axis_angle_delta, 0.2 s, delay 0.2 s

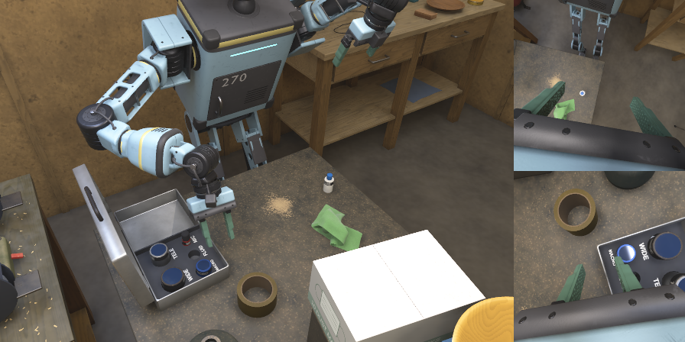R 586 -355 112, 43 -4 -90, -8 -100 0, 50. L 464 134 443, -42 -1 -91, -1 100 -1, 110. Base. Camera 1238 -627 930, -66 39 -65, 51 86 0

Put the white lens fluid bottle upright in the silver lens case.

right position: -1.6 8.1 1.2; rotation: -0.03 0.16 0.99 7.5
left position: 0.0 0.0 0.0
base: 0.0 0.0 0.0
